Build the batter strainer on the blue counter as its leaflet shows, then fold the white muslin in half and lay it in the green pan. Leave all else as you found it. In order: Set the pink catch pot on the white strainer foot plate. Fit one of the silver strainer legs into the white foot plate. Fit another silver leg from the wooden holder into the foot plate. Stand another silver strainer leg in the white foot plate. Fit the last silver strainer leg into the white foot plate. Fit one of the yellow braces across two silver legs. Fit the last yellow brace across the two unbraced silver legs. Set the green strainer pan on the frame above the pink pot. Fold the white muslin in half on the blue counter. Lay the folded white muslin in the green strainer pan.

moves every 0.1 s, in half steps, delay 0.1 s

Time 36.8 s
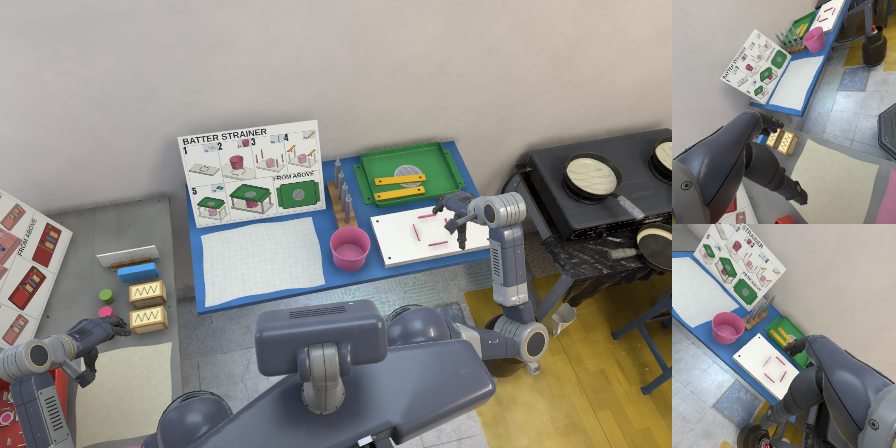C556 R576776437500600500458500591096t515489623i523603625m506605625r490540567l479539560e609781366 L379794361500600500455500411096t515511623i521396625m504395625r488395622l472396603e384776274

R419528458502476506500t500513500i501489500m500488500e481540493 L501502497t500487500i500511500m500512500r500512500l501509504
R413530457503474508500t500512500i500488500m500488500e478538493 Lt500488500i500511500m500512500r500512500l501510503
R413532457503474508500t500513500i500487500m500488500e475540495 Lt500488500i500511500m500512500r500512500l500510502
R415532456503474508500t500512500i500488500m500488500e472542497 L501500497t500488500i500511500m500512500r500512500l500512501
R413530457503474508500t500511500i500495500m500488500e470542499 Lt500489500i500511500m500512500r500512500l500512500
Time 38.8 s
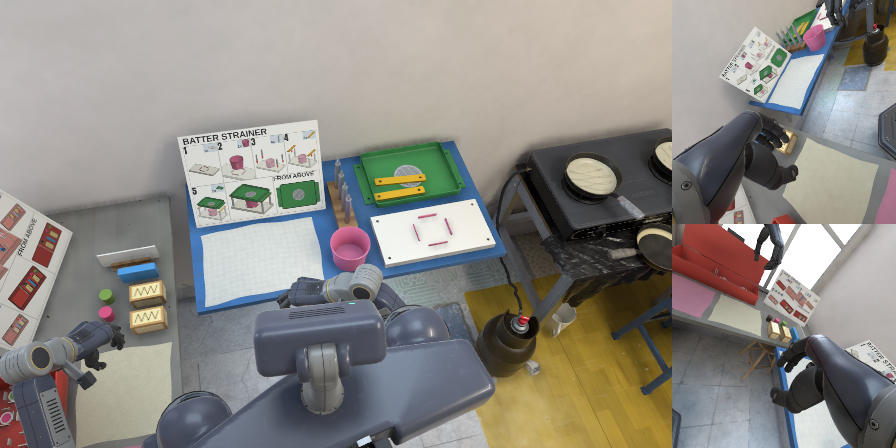C556 R480810392474597497405475518032t515523624i524570625m506570625r490540566l479539560e571817366 L378796361500600500456500410036t515479624i521428625m504428625r488427622l472425609e385778273

R415532461503474508500 L502500499
R415530461504476509500
R415530461504476509500 L503500498
R415532461503476508500 L503500498
R415532463503476508500e455484555
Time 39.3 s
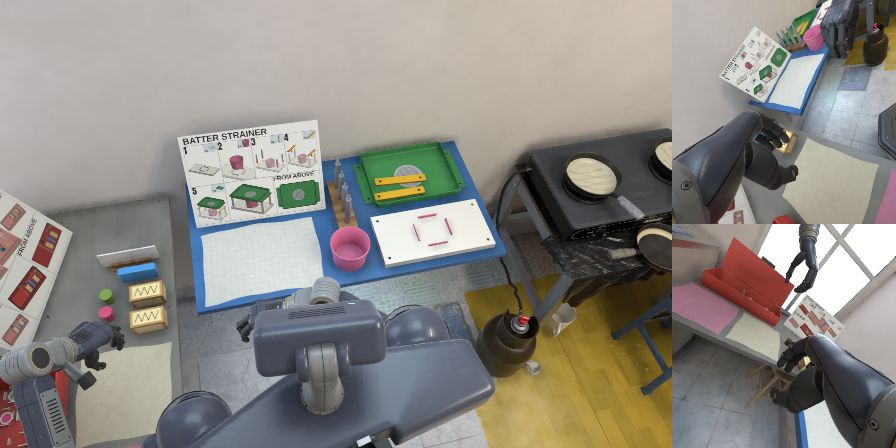C556 R455819381469595493405468493032t515523624i524570625m506570625r490540566l479539560e561818374 L378796361500600500456500410036t515479624i521428625m504428625r488427622l472425609e385778273

R415532463503476508500e449480556
R419530466503476508500e444480550 L504500499
R435522472503482508500e450484536
R453514481502488506500
R477506491501494504500 L503498498
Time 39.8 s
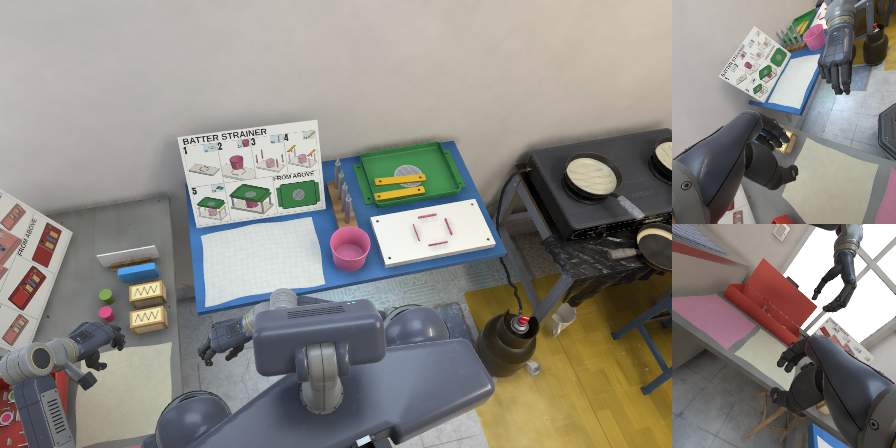C556 R433828370466593488411464471032t515523624i524570625m506570625r490540566l479539560e546813388 L378797361500600500456500410036t515479624i521428625m504428625r488427622l472425609e386778273

hold
hold
hold
hold
hold
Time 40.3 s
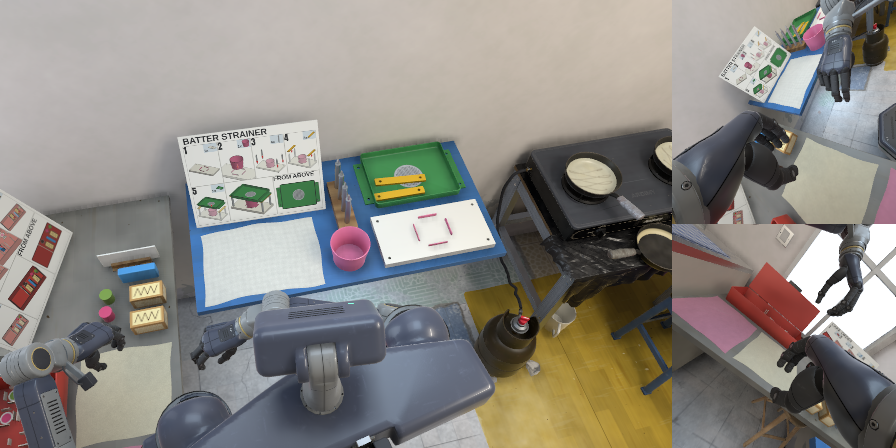C556 R430828369465593487413463469032t515523624i524570625m506570625r490540566l479539560e544813389 L378797361500600500456500410036t515479624i521428625m504428625r488427622l472425609e386778273

R503498501 L503498501
hold
L504498499
hold
hold
Re502490513
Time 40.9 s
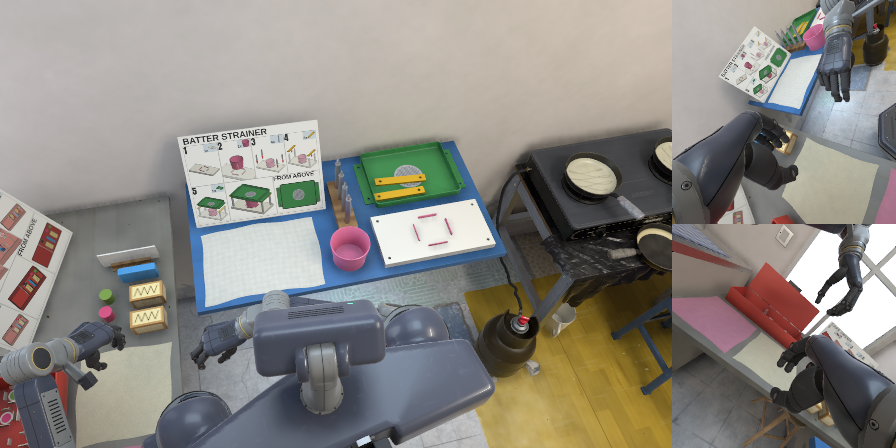C556 R430828369465593487413463469032t515523624i524570625m506570625r490540566l479539560e544813389 L379797361500600500456500410036t515479624i521428625m504428625r488427622l472425609e386778273

Re506472537
Re505458554
Re504450560
Re500446558
Re498442554
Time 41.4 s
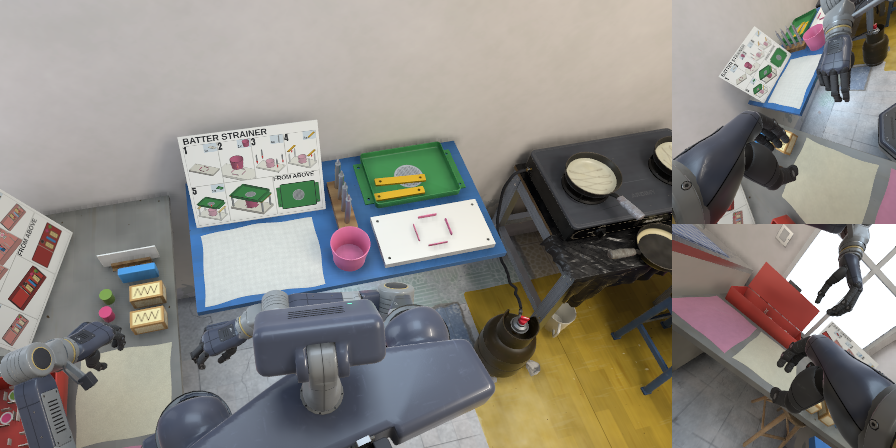C556 R430828369465593488413463469032t515523624i524570625m506570625r490540566l479539560e545804399 L379797361500600500456500410036t515479624i521428625m504428625r488427622l472425609e386778273

Re493440551
Re491438547
Re489446537
hold
hold
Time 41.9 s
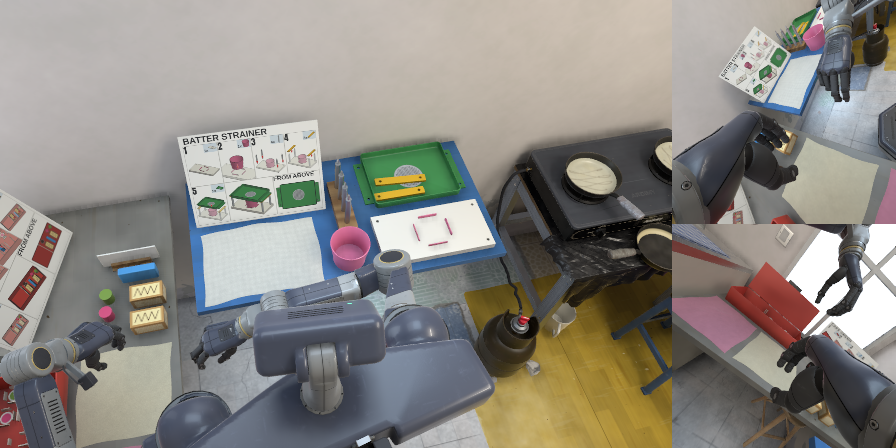C556 R430828369465593488413463469032t515523624i524570625m506570625r490540566l479539560e543789412 L379797361500600500456500410036t515479624i521428625m504428625r488427622l472425609e386778273

hold
B501499500
B503494499
B506486497
B510478494
B513471492
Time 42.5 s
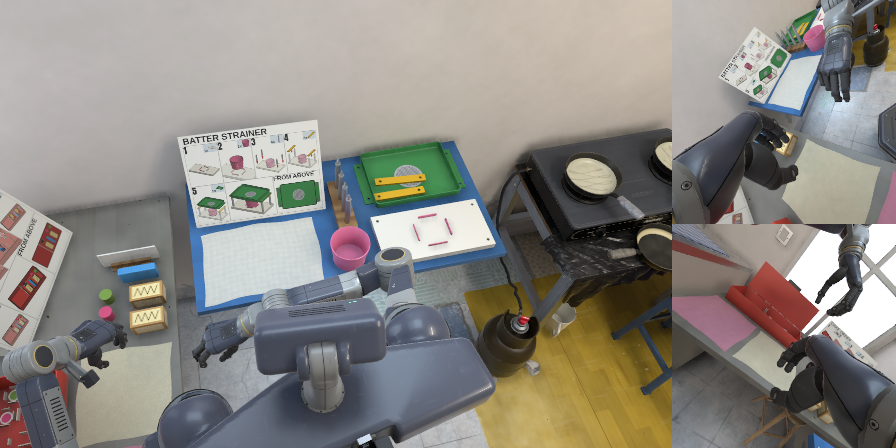C556 R431828371465593488412463469032t515523624i524570625m506570625r490540566l479539560e546788414 L380797363500600500456500410036t515479624i521428625m504428625r488427622l472425609e387778276

B516464491
B518458490
B521453489
B523448488
B525444487
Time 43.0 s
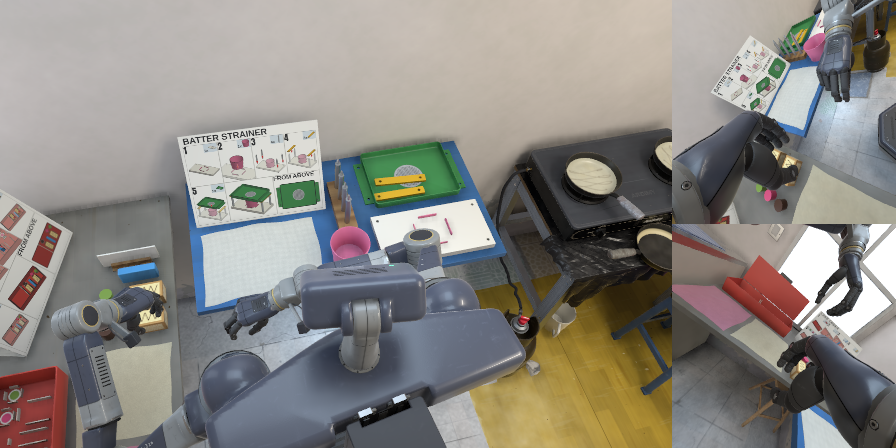C556 R450828391464593489411463472032t515523624i524570625m506570625r490540566l479539560e565788430 L398797385500600500453500412036t515479624i521428625m504428625r488427622l472425609e402778297

B526440486
B527438485
B528437484
B528437484
B527437485
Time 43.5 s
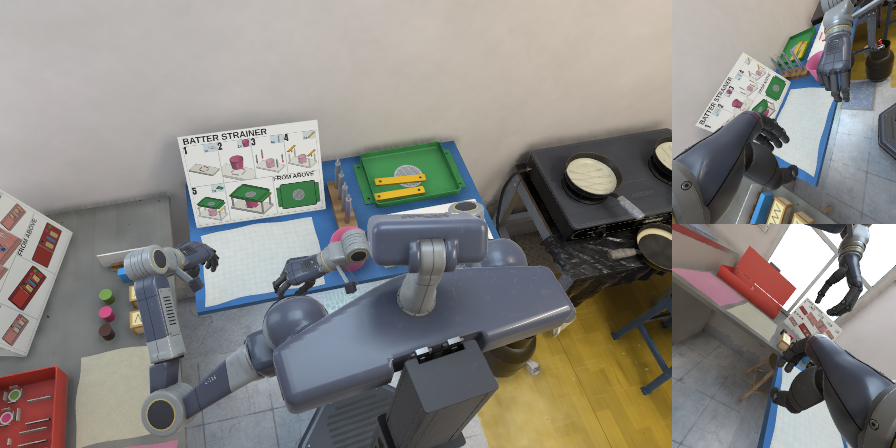C556 R480828421464593491410463477032t515523624i524570625m506570625r490540566l479539560e597788452 L428797417500600500448500415036t515479624i521428625m504428625r488427622l472425609e426778329

B527439486
B526441486
B524445487
B522449488
B521454489
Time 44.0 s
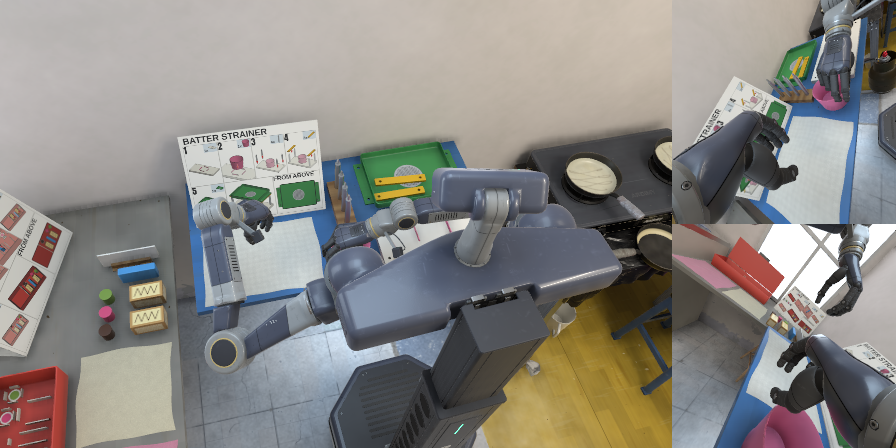C556 R511828448463593493409462482032t515523624i524570625m506570625r490540566l479539560e629788473 L459797447500600500443500418036t515479624i521428625m504428625r488427622l472425609e453778359

B518460490
B515466491
B512473493
B509480496
B505488497
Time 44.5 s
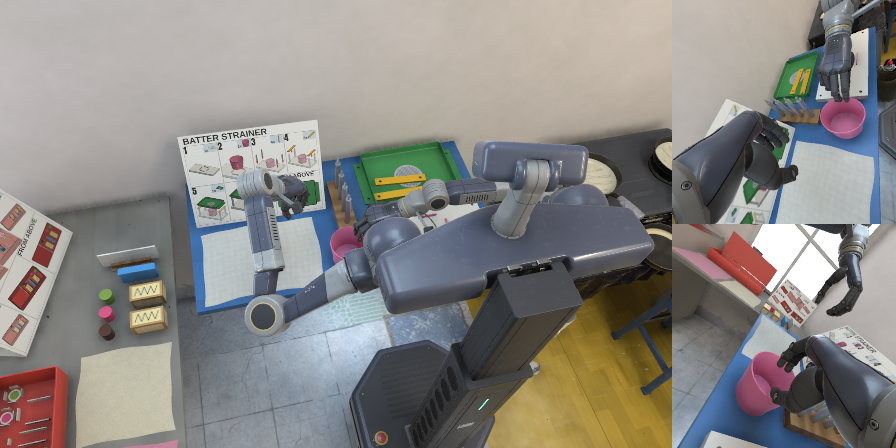C556 R532828465463593494408462486032t515523624i524570625m506570625r490540566l479539560e651788485 L480797466500600500440500420036t515479624i521428625m504428625r488427622l472425609e470778378

hold
hold
hold
hold
hold
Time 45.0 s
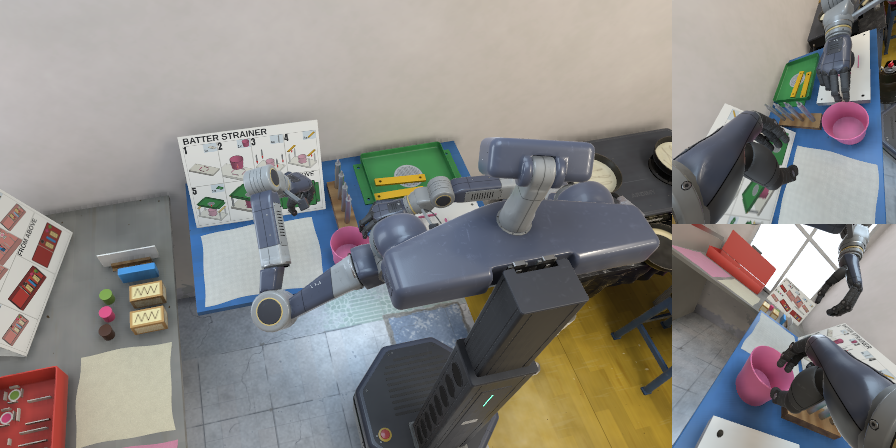C556 R534828466463593495408463486032t515523624i524570625m506570625r490540566l479539560e654788487 L482797468500600500440500420036t515479624i521428625m504428625r488427622l472425609e473778381

hold
hold
hold
hold
R498518497t500504500i500496500m500496500
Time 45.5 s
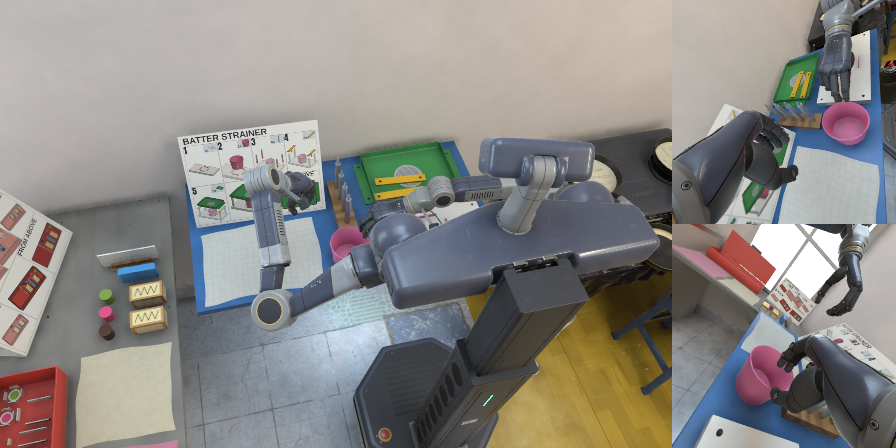C556 R535828467463593494408463486032t515523624i524570625m506570625r490540566l479539560e654788487 L483797468500600500440500420036t515479624i521428625m504428625r488427622l472425609e473778381

R494536499
R496546498t500504500i500496500m500496500
R499548498t500503500i500496500m500496500
R501544497t500503500i500496500m500496500
R502534499t500503500i500496500m500496500
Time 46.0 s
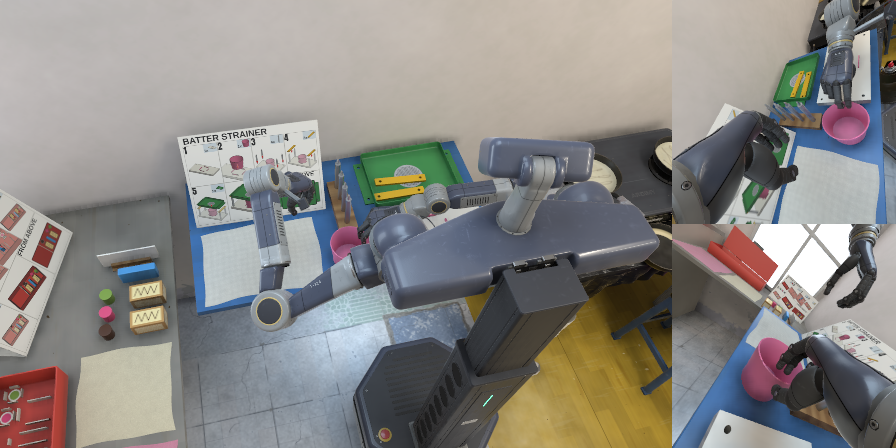C556 R533838467463593494408463486022t515528624i524565625m506565625r490540566l479539560e652791485 L483797468500600500440500420036t515479624i521428625m504428625r488427622l472425609e473778381

R503518498t500503500i500495500m500496500
Rt500503500i500495500m500496500
Rt499503500i500495500m500496500
Rt499504500i500495500m500496500
Rt500504500i500495500m500496500
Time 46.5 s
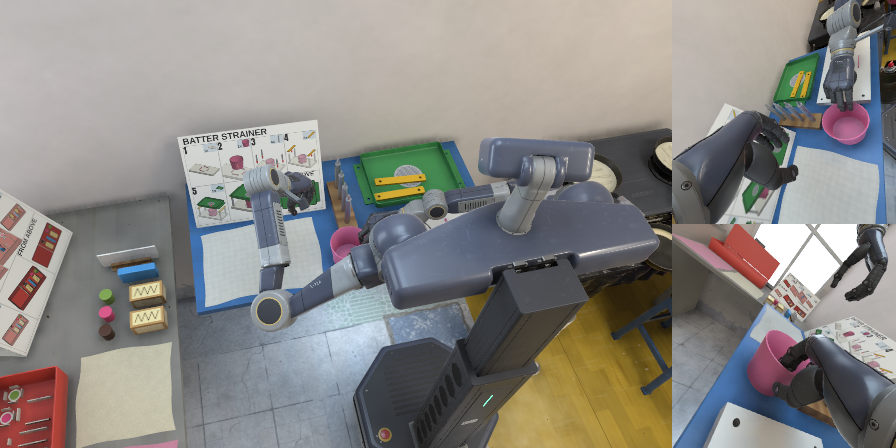C556 R533843466463593494408463486011t515532624i524558625m506559625r490540566l479539560e652793484 L483797468500600500440500420036t515479624i521428625m504428625r488427622l472425609e473778381

Rt500504500i500500499m500495500
Rt500504500m500495500
Rt500504500i500502500m500496500
Rt500504500m500500499
Rt501509497i499496499m500495497r500500499l500500499
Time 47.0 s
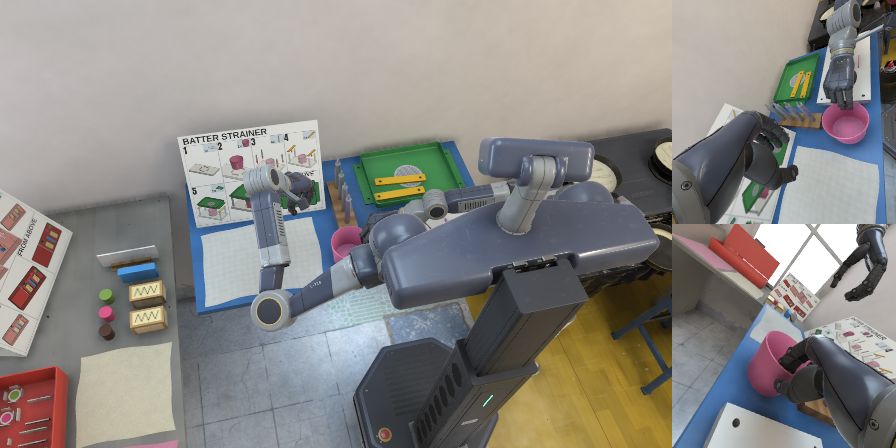C556 R533843466463593494408463486002t515538624i524557625m506553626r490540566l479539560e652793484 L483797468500600500440500420036t515479624i521428625m504428625r488427622l472425609e473778381

Rt502520491i498490496m499488493r500500497l501500497
Rt504529484i497485493m498482490
R502498499r500500497l501501497
Rt503525488i497488495m498485492r500500497l501501497
Rt502521491i498490496m498487493r500500497
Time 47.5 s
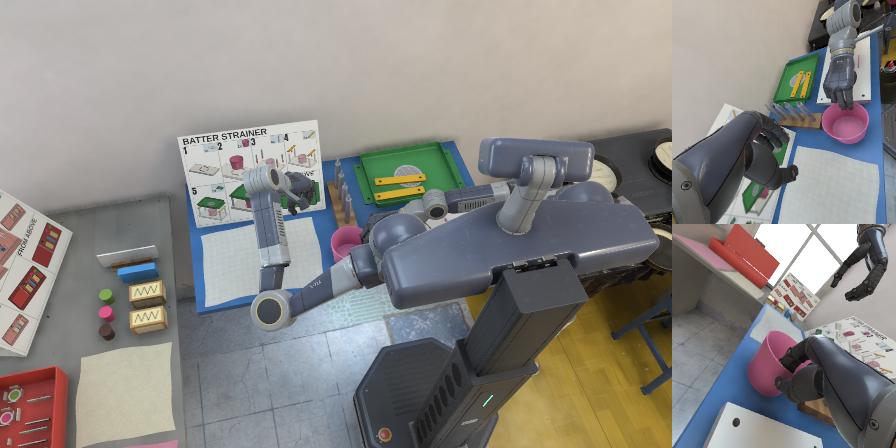C556 R533843466463593494408463486000t516541623i524555624m507552625r490540563l479539557e652793484 L483797468500600500440500420036t515479624i521428625m504428625r488427622l472425609e473778381

Rr500500497l500500498
Rr500500497l500500498
hold
Ri498491496r500501498l500501498
hold
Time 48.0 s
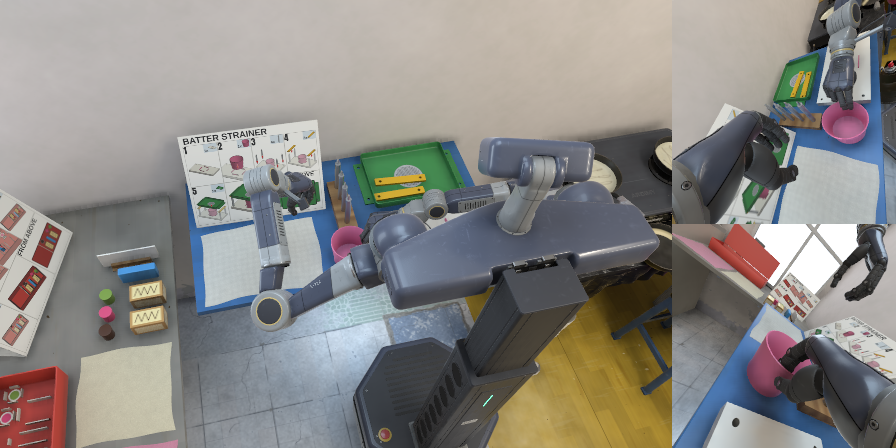C556 R533843467463593495408463486000t516541623i524555624m509552625r490540558l479540552e652793484 L483797468500600500440500420036t515479624i521428625m504428625r488427622l472425609e473778381

R502498496
Rm496487493r500501499l500501499
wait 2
R502472499r499501499
R504446499
R516436502e515474514
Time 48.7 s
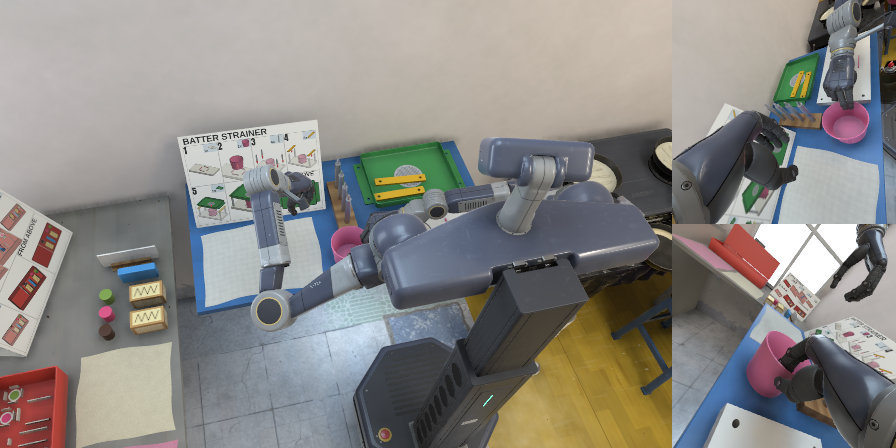C556 R533840466463593495408463486000t516541623i524555624m509552625r490542557l478542551e652793484 L483797468500600500440500420036t515479624i521428625m504428625r488427622l472425609e473778381

R529436507t502524489m496486491r500501499e526466516
R553454515t502527487i497489496m496484490e550464510
R576476523t503530485i497487495m496482489
R590492529t504531484i497486494
R592498529499500498500i497485493
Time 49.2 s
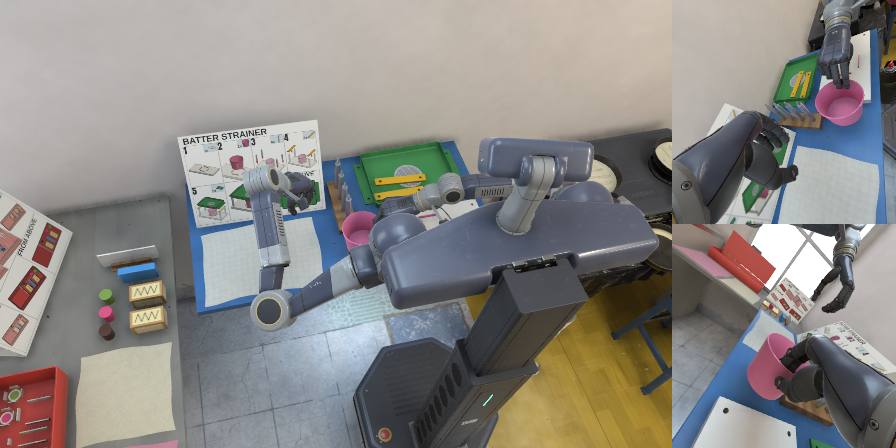C556 R544827470463593495408463486000t516541623i524556625m506552625r490543556l478542551e664785486 L483797468500600500440500420036t515479624i521428625m504428625r488427622l472425609e473778381

R593500531
R593500531
R595500530
R595498530e569504434
R595498533e560502435
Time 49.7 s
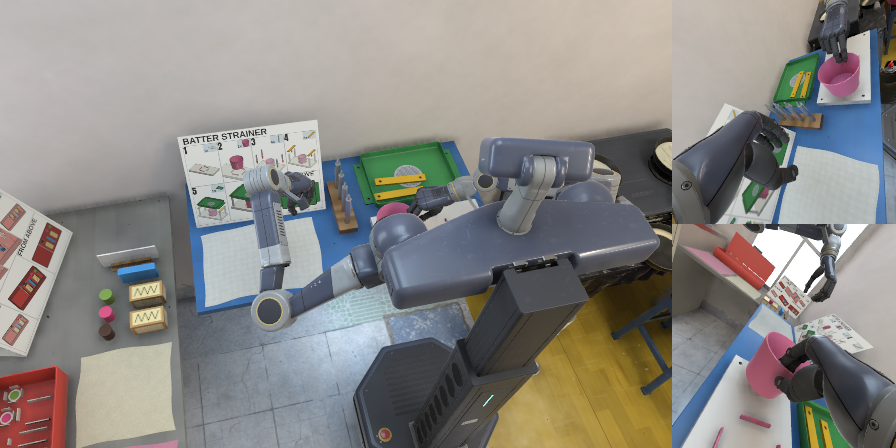C556 R570827479464593495408463487000t516541623i525555625m507552625r490543556l478542551e688783473 L483797468500600500440500420036t515479624i521428625m504428625r488427622l472425609e473778381

R595500533e550504435
R592502532e541502439
R585504529
R559514520501498497500
R530522509
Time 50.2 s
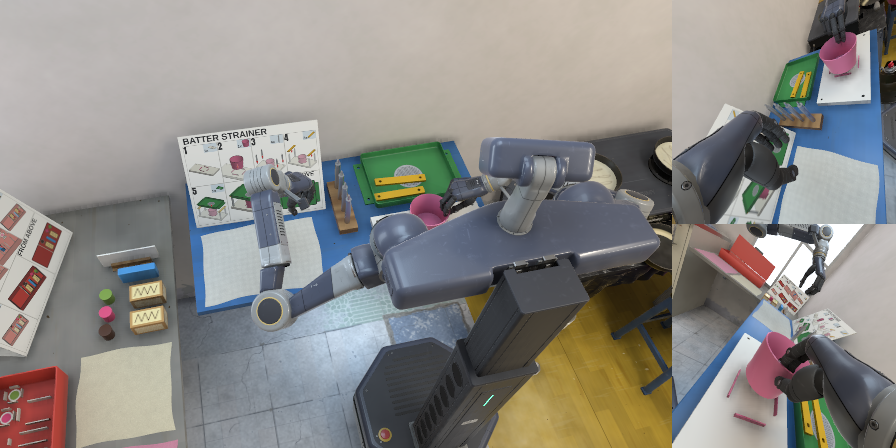C556 R595827488464593495408463487000t516541623i525555625m507552625r490543556l478542551e701783455 L483797468500600500440500420036t515479624i521428625m504428625r488427622l472425609e473778381

R511518502
hold
hold
hold
R503502498503500508500
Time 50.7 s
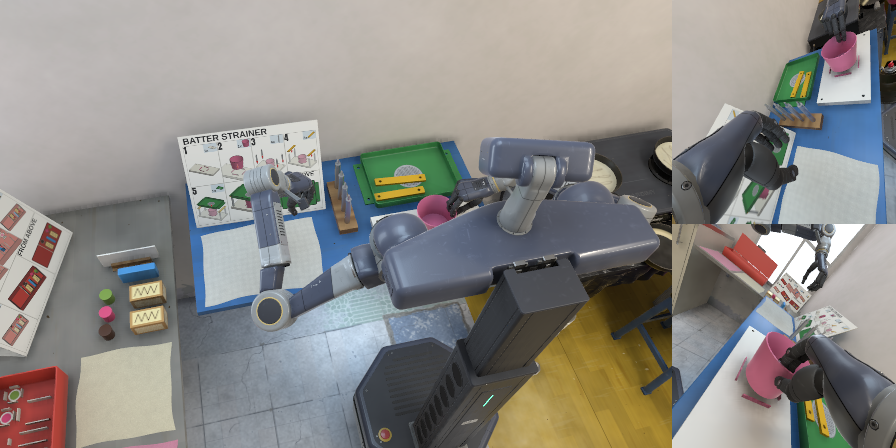C556 R599831489465593495408464486000t516541623i525555625m507552625r490543556l478542551e702784453 L483797468500600500440500420036t515479624i521428625m504428625r488427622l472425609e473778381

R507506496505500514500
R507508493507500517500
R507506493507500517500
R507506493506500515500
R508510494506500515500t503530484i496487494m497481488
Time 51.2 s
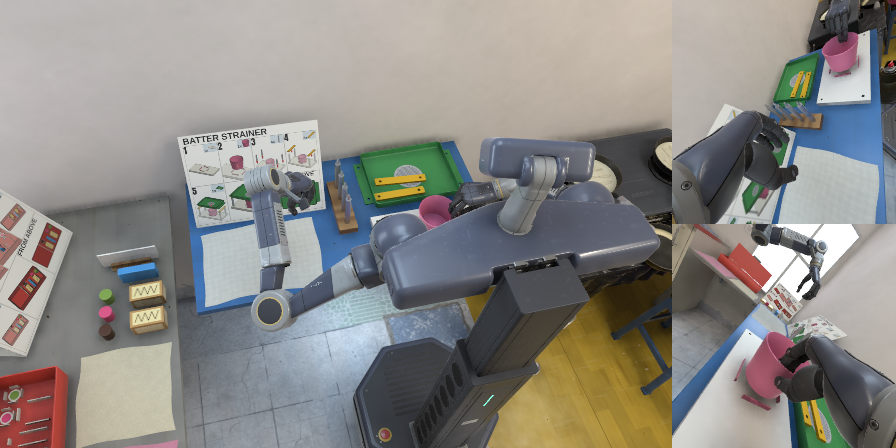C556 R599832488453588499413453484000t516541623i525555625m507552625r490543556l478542551e701791444 L483797468500600500440500420036t515479624i521428625m504428625r488427622l472425609e473778381

R508512494e494516477
R507514496e499502496
R503510498498500497500
R500504500496500493500
R497500499496500493500
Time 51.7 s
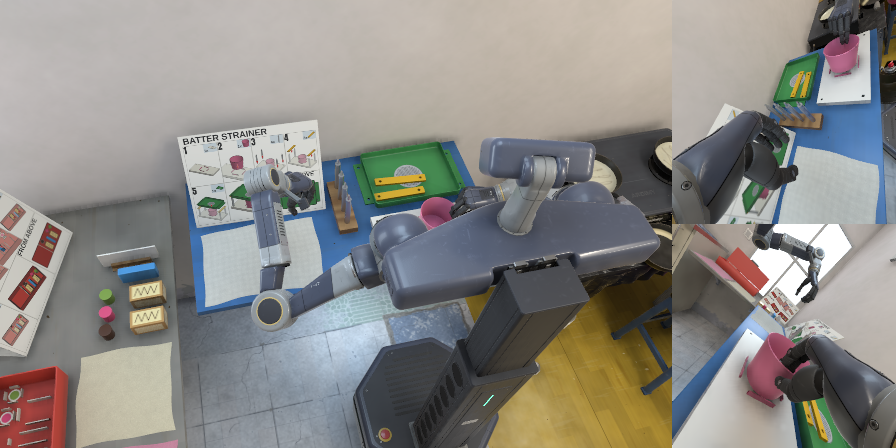C556 R601836487450586500415450483000t516541623i523555625m507552625r490543556l478542551e700795440 L483797468500600500440500420036t515479624i521428625m504428625r488427622l472425609e473778381

R496500501496500493500
R496500501497500492500
R497502502497500492500
R497502502497500495500
R497502502497500495500
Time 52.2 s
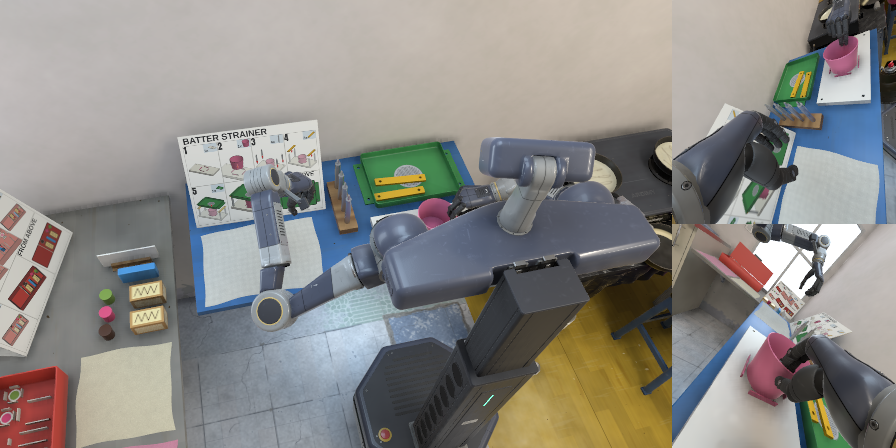C556 R599836488456590496411456485000t516542623i523555625m507552625r490543556l478542551e700792445 L483797468500600500440500420036t515479624i521428625m504428625r488427622l472425609e473778381

R498502501
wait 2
R499500498
Rt502523489i498489495m498485491
Rt500508497i500496498m499495497
R500498500t500499500i500501500m500501500
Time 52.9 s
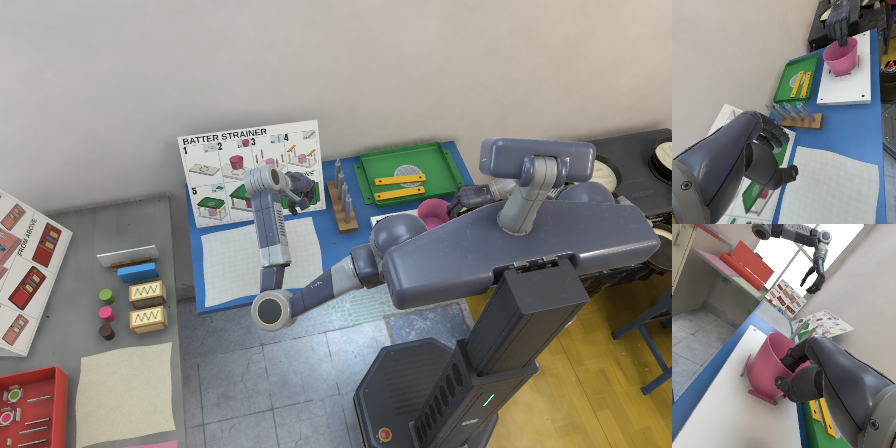C556 R599837488458590495411457486000t516541623i523555625m506552625r490543556l478542551e700791447 L483797468500600500440500420036t515479624i521428625m504428625r488427622l472425609e473778381

Rt500498500i500502500m501502500
R501492497t500497500i500503500m501503500
R501472497t500497500i500504500m500504500
R499450498t500487500i500512500m500514499r500498504l500498504
R492432498500502500500t499481500i500514501m499516500r500499504l500499503e513464523
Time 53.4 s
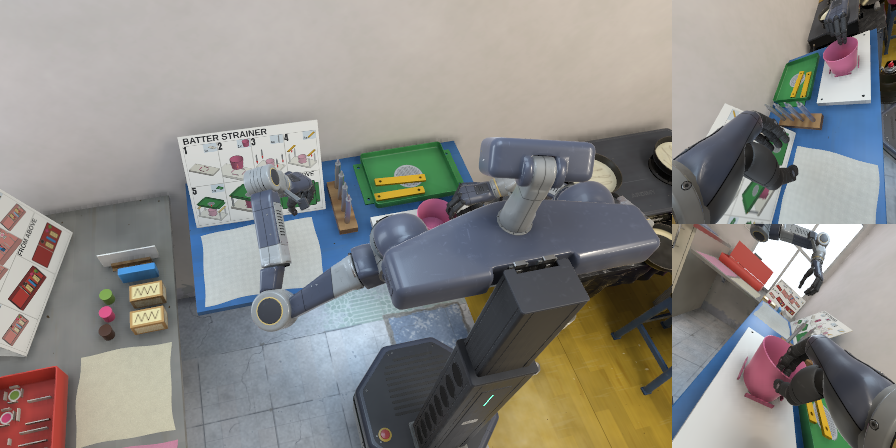C556 R599832488458590495411457486008t516536624i523560625m507557625r490543556l478542551e701790448 L483797468500600500440500420036t515479624i521428625m504428625r488427622l472425609e473778381

R480426499499504498500t499482500i500509501r500498507l501498506
R452444501497510492500t500493500
R425466503498518487500t500501501i500501500r500500504l500500503
R408478504497520485500r500500502l500500502e460428609
R403482503497522485500r500500502l500500502e438408622
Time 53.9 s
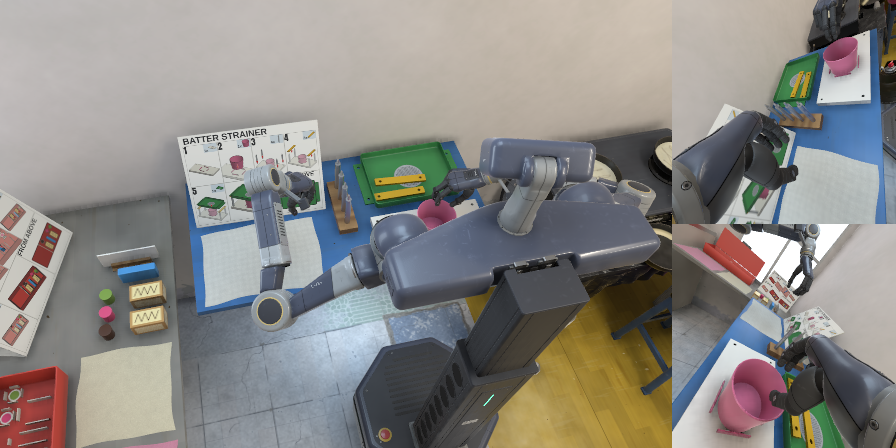C556 R586818489464593497407464495037t515520624i523572626m506572625r490541564l478539558e700778461 L483797468500600500440500420036t515479624i521428625m504428625r488427622l472425609e473778381

R403484503498522487500t500501500
R403484500499520488500r500500501e405446591
R403484503498520487500e394484572
R402484506498524487500
R402484506498524487500
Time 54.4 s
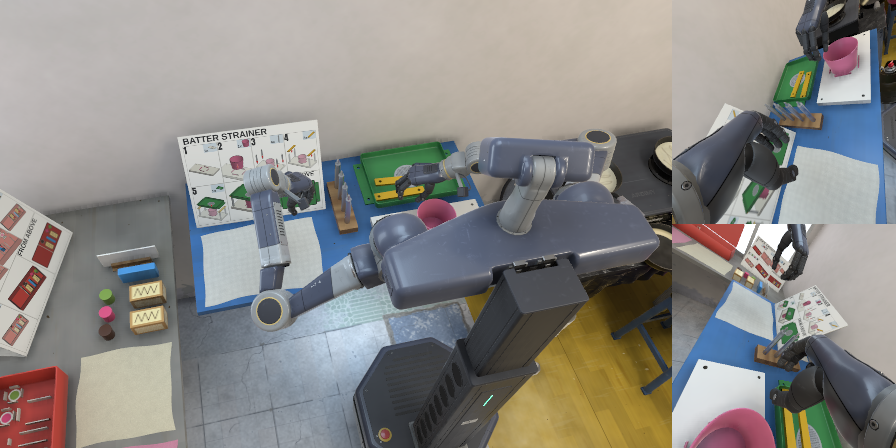C556 R559814491478597500404478514036t515521625i523572626m506572625r490540566l478539560e677761489 L483797468500600500440500420036t515479624i521428625m504428625r488427622l472425609e473778381

R402484506500522486500e373494537
R402488506500522486500e368482526
R402490506497524485500e369480514
R404496507497522485500e370482501
R408504507500520486500e374484489
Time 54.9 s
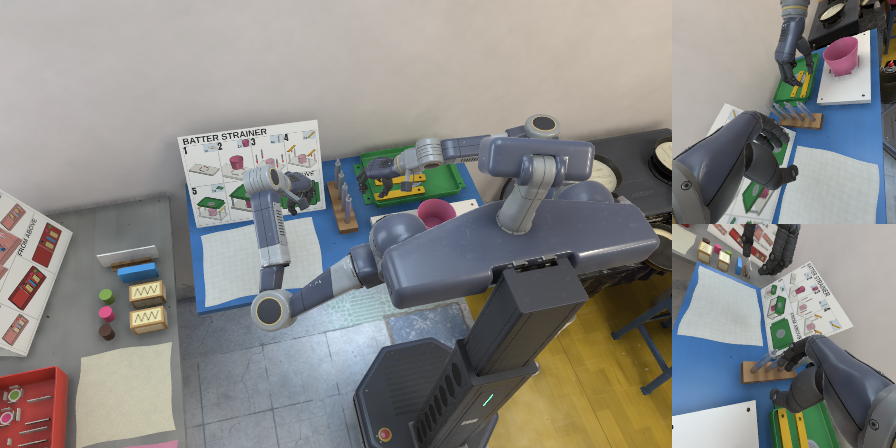C556 R532811492492600500407493535036t515521625i523572626m506572625r490540566l478539560e642758498 L483797468500600500440500420036t515479624i521428625m504428625r488427622l472425609e473778381

R426506504500518490500
R449504503500514493500
R475502502
hold
L504498499
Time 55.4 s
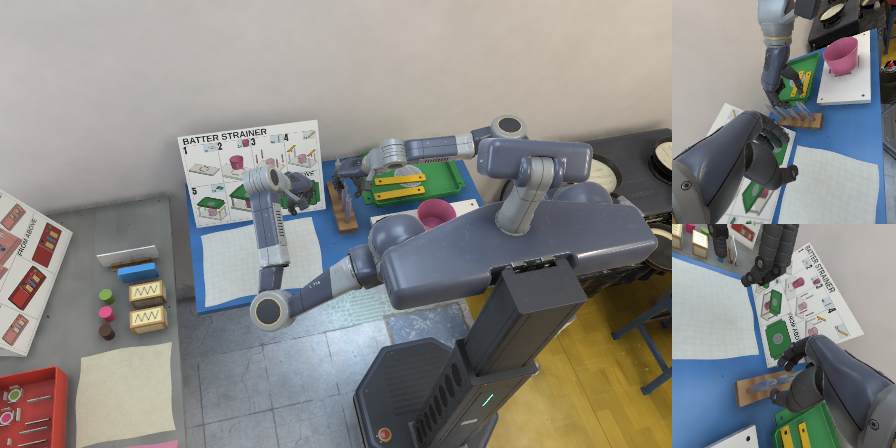C556 R517812493500600500411500546036t515521625i523572626m506572625r490540566l478539560e619756495 L483797468500600500440500420036t515479624i521428625m504428625r488427622l472425609e473779381

R504500499500500500500
hold
R502502499t500504500i500496500m500496500
R502516499t500506500i500494500m500495500
R503536501m500495500
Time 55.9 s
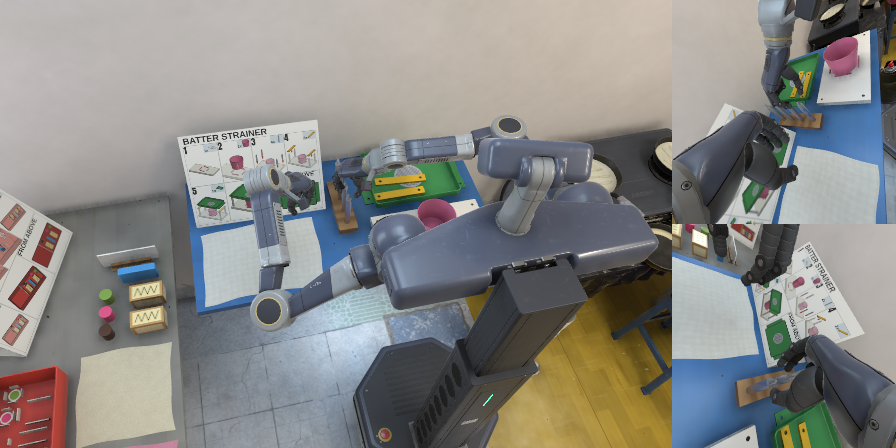C556 R517813494500600500411500546032t515523625i523570626m506570626r490540566l478539560e619756495 L483797468500600500440500420036t515479624i521428625m504428625r488427622l472425609e473779381

R504554499t500505500i500494500m500495500e499526496
R504562499t500505500i500494500m500495500e497526495
R503554498t500505500i500494500m500494500
R503540498t500505500i500494500m500494500
R502520499t500505500i500494500m500494500
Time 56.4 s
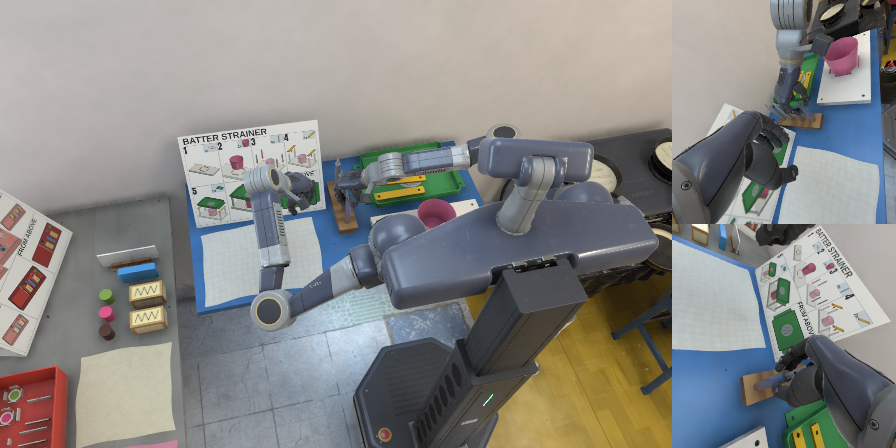C556 R517827494500600500411500546015t515531625i523561626m506562626r490540566l478539560e618762494 L483797468500600500440500420036t515479624i521428625m504428625r488427622l472425609e473779381

Rt500501500i500494500m500499500
R503500498500498500500t500508497i500497498m500497498
Rt501516494i499494497m500494496r500500497l501500497
Rt502519493i498493496m500492496
Rr500500497
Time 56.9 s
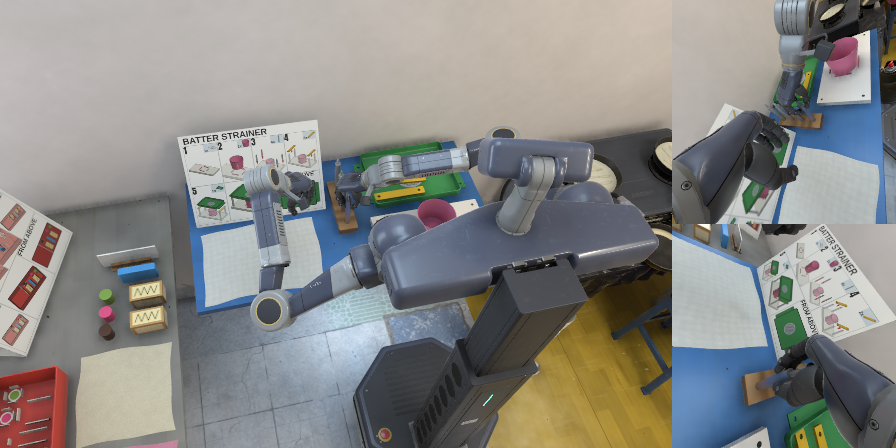C556 R517829494500600500411500545010t515534624i524558625m506559625r490540564l479539558e618764493 L483797468500600500440500420036t515479624i521428625m504428625r488427622l472425609e473779381

Ri498492497r500500497l501500498
Rm499491496l501500498
Rt501517494i498491497r500500497l500500498
Rr500500497l500500498
R502494499t501518494l500500498
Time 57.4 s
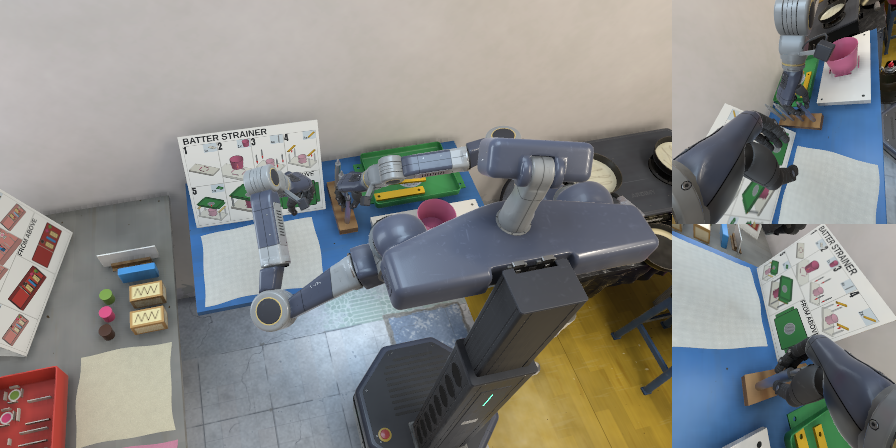C556 R517829494500600500411500545009t516534624i523558625m506559625r490540560l479539555e618764493 L483797468500600500440500420036t515479624i521428625m504428625r488427622l472425609e473779381

R502472499r500501498l500501498
R503446498i498490496m500490496r500501498
R514434488e508462509
R525432476500498500500r499501499l500501499
R543452456500494500500
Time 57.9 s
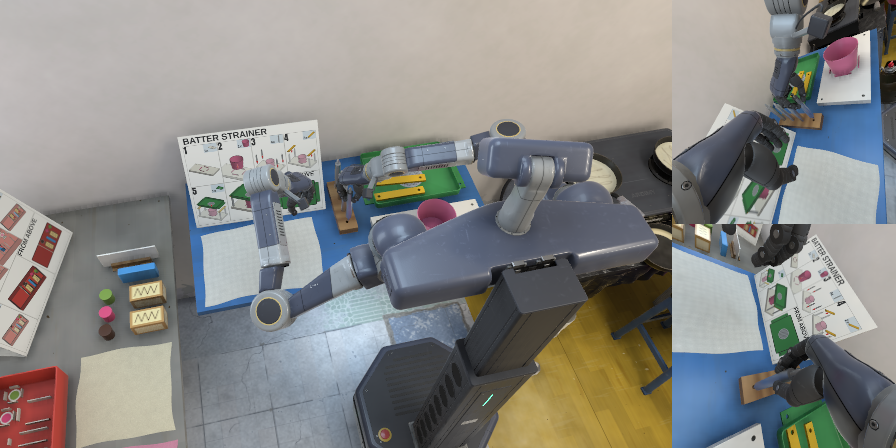C556 R519818492500600500411500545009t515534624i523558625m506559625r490541557l479540552e619759495 L483797468500600500440500420036t515479624i521428625m504428625r488427622l472425609e473779381

R561478437500490500500
R572494427500488500500t502519493i499491497r500502499l500501499e548494511
R575498425500488500500e550494510
R575500425500490500500e542500505
R574502423499490498500e539502505
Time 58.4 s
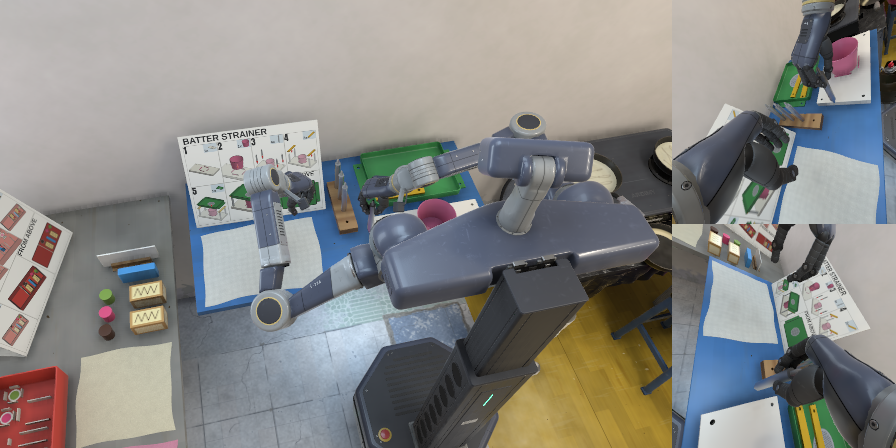C556 R536813475499600500407499536009t516534624i524558625m506559625r490543556l478542551e632755498 L483797468500600500440500420036t515479624i521428625m504428625r488427622l472425609e473778381

R567512431499490498500e530508501
R556524443500490500500e526520499
R536534464e516522499
R516538484
R506526494
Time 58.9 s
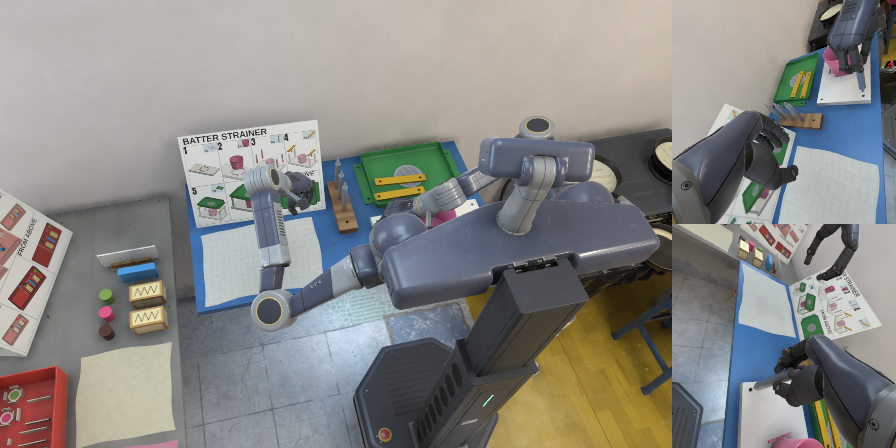C556 R549819461499600501404499529009t516534624i524558625m506559625r490543556l478542551e640759498 L483797468500600500440500420036t515479624i521428625m504428625r488427622l472425609e473778381

R503510498499500498500
hold
hold
hold
R500500500
R498504504
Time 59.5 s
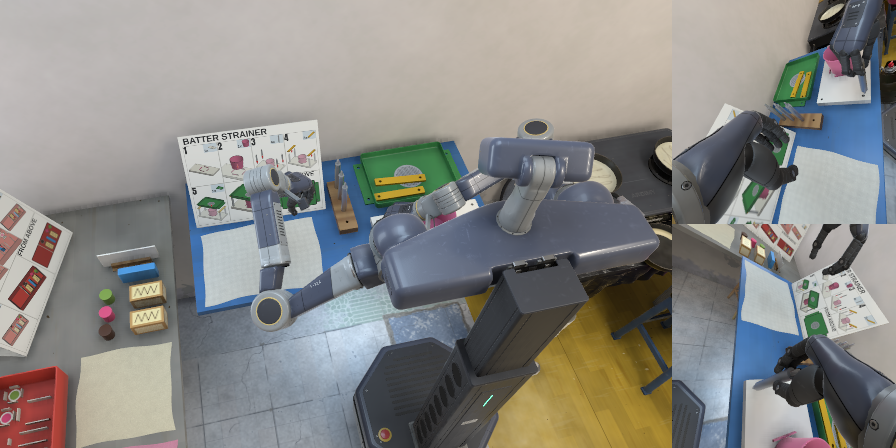C556 R550822460500600500404500529009t516534624i524558625m506559625r490543556l478542551e640761498 L483797468500600500440500420036t515479624i521428625m504428625r488427622l472425609e473778381

R499508503
R501508502
R502508499
R502508499
R502510499
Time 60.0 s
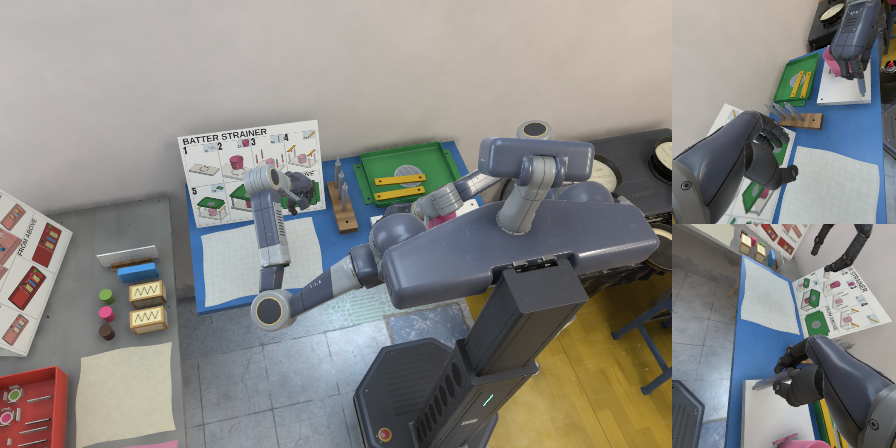C556 R549824461500600500404500529009t516534624i524558625m506559625r490543556l478542551e640763498 L483797468500600500440500420036t515479624i521428625m504428625r488427622l472425609e473778381

R502510499
R503508498
R503508498
R503510498
R502510499
